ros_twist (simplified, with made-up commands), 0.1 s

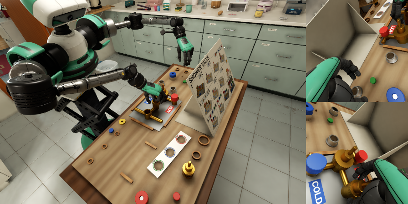R 515 -28 72, 0 -1 -100, 90 43 -1, 45, tips 14 17 125, 24 77 126, 6 77 126, -10 40 63, -22 39 57. L 596 271 144, 0 0 -100, -70 71 0, 47, tips 15 -15 124, 23 -77 125, 6 -78 125, -10 -40 66, -21 -39 59. Base. Camera 738 -545 604, -30 66 -69, 94 34 -8

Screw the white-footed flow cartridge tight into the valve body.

right_twist: {linear: {x: 0.000, y: 0.000, z: 0.000}, angular: {x: -0.01, y: -0.02, z: 1.34}}
right_gripper: {position: 0.045}
right_thumb: {thumb_x: 0.000, thumb_y: 0.000, thumb_z: 0.000}
right_index: {index_x: 0.000, index_y: 0.000, index_z: 0.000}
right_middle: {middle_x: 0.000, middle_y: 0.000, middle_z: 0.000}
right_ring: {ring_x: 0.000, ring_y: 0.000, ring_z: 0.000}
right_little: {little_x: 0.000, little_y: 0.000, little_z: 0.000}
left_twist: {linear: {x: 0.000, y: 0.000, z: 0.000}, angular: {x: 0.00, y: 0.00, z: 0.00}}
left_gripper: {position: 0.047}
left_thumb: {thumb_x: 0.000, thumb_y: 0.000, thumb_z: 0.000}
left_index: {index_x: 0.000, index_y: 0.000, index_z: 0.000}
left_middle: {middle_x: 0.000, middle_y: 0.000, middle_z: 0.000}
left_ring: {ring_x: 0.000, ring_y: 0.000, ring_z: 0.000}
left_little: {little_x: 0.000, little_y: 0.000, little_z: 0.000}
cmd_vel: {linear: {x: 0.000, y: 0.000}, angular: {z: 0.00}}
